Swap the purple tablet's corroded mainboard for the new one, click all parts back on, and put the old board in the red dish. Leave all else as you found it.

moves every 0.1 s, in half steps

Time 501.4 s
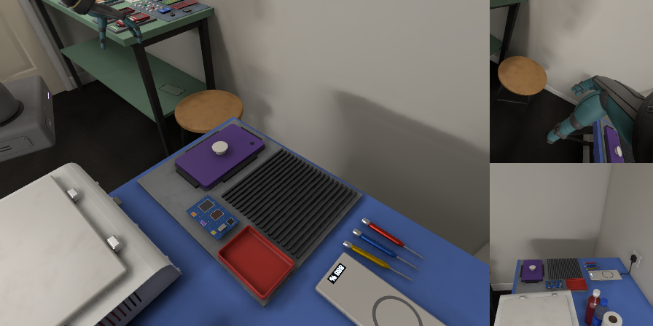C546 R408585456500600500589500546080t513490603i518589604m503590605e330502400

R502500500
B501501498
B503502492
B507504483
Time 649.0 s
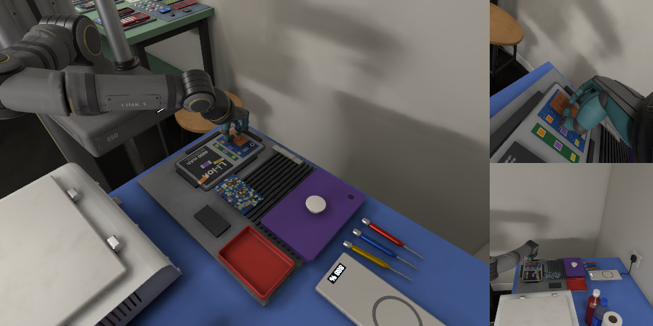C546 R490621392500600500570500572006t514524590i516547591m505538553e400557351

R500498500t500496500i499508500m500499504
Rt500499501m500498506
Rt500501500m500498506
R500500500m500500505
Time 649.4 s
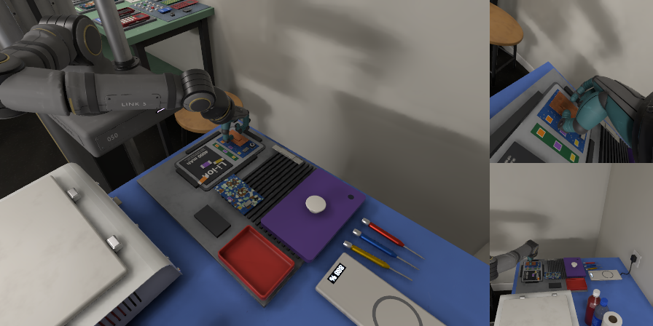C546 R490620392500600500570500572011t514522590i515555591m505536558e400557352

R500498500t500502500i500499501m500500504
R498484498500506500500t500501500i500499500
R496472492500516500500t500504499i500496499m500500501
R493472482500538500500t500501500i500499500m500500501
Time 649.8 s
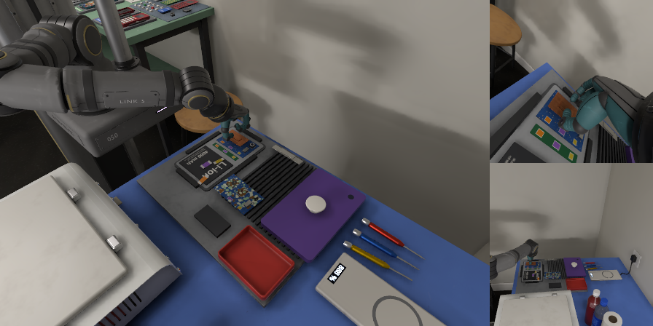C546 R490618391500600500572500569009t514524590i515554591m505536562e399555352

R489484473500560500500t500503499i500497499m500500499e467428518
R486494467500574500500t500500501i500501501m500500501e468406528
R484498465500580500500e481386545
R482498463500582500500e501370562
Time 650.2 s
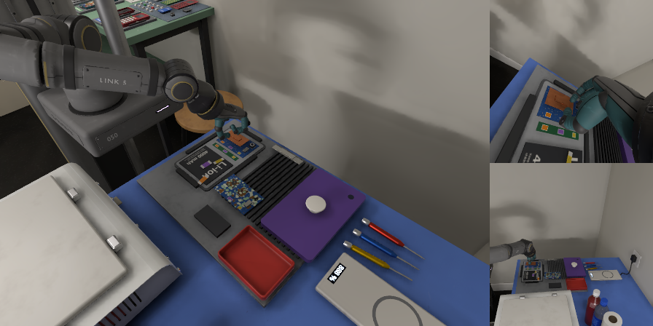C546 R488617386499600500592501538007t514525590i515553592m505536562e394541356

R482500465502584500500e516376571
R482500465502584500500e515412557
R484500465502584500500e504460528
R486498463500584498500
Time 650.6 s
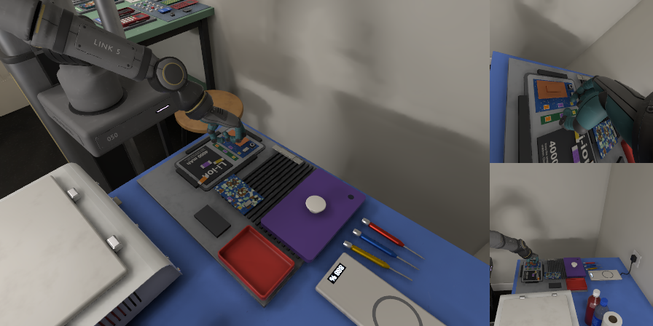C546 R485617381498600500600502492007t514525591i515554592m505536563e396526365

R488496461500584498500
R486496461498586498500
R486498463498584498500
R486498465498582500500
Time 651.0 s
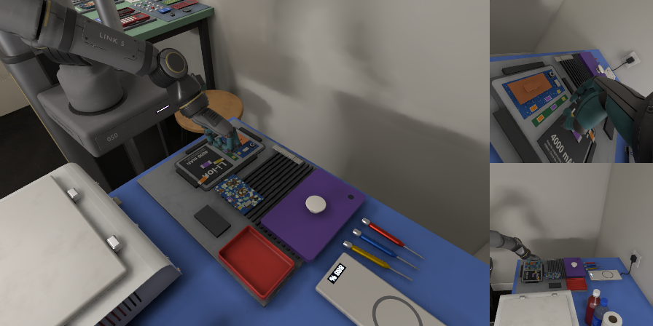C546 R482617375499600500585501447007t514525591i515554592m505536563e397527364

R486500467500574500500
R489504475500558500500
R491508483500540500500
R495508490
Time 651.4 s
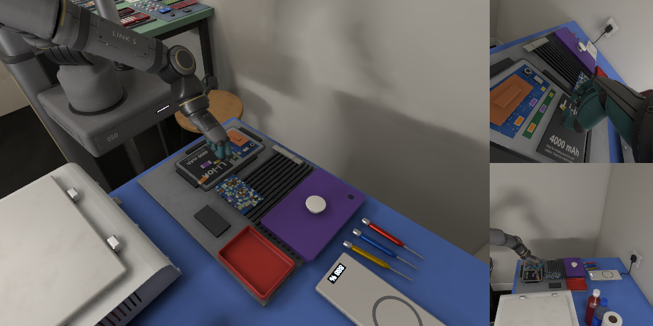C546 R480617370500600501560501420007t514525591i515554592m505536563e402527364

hold
hold
hold
hold
R502506500498496500500
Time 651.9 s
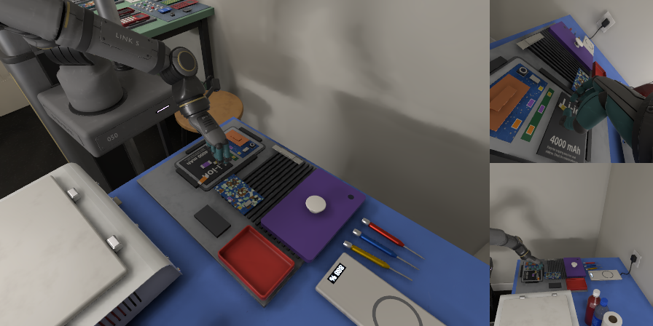C546 R480618370500600501557501418007t514525591i515554592m505536563e403527364

R502514502498494500500
R502520502
R500520500500496500500
hold
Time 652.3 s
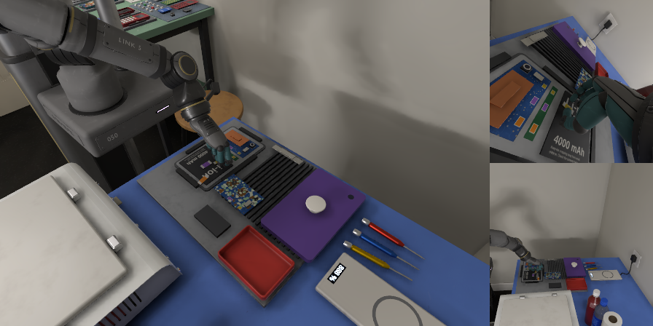C546 R480620370500600500559500420007t514525591i515554592m505536563e404529363

hold
hold
hold
Rt500505500i500495500
hold
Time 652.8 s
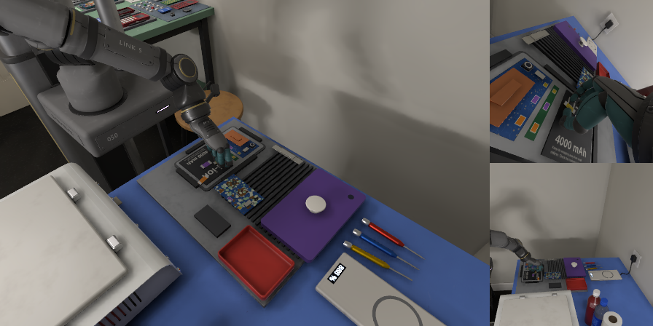C546 R480621370500600500560500420006t514526591i515553592m505536563e404529363

Ri500495500
Ri501495500
Rt500502500i501495500
Ri501495500
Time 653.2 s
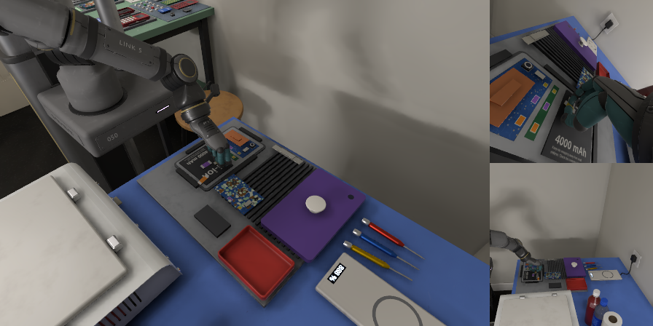C546 R480621370500600500560500420000t514530591i516547592m505536563e404529363

Rt500499499i500499499
Rt500502498i500497498m500500499
Rt501503498m500500497
Rt501504498i501496498
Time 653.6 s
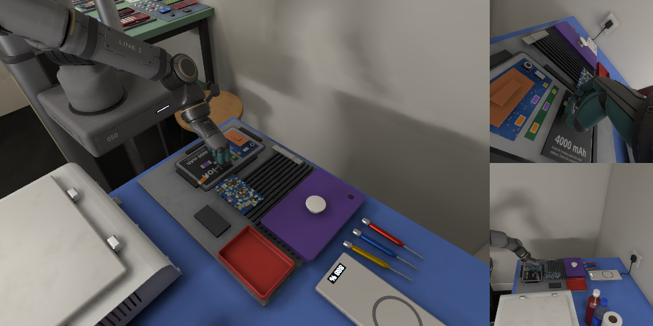C546 R480621370500600500560500420000t514530590i516546591m505536562e404529363

Rm500500497
Rm500500497
hold
Rm500500497
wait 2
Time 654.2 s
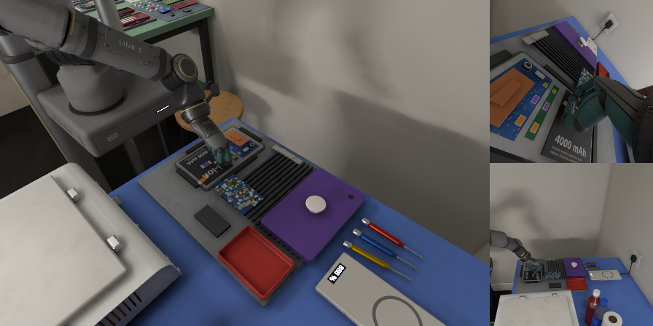C546 R480621370500600500560500420000t515530590i516545591m505536556e404529363

hold
R502496500m500501499
R506482502500498500500
R514468507500494500500
R537470522500484498500e510496505
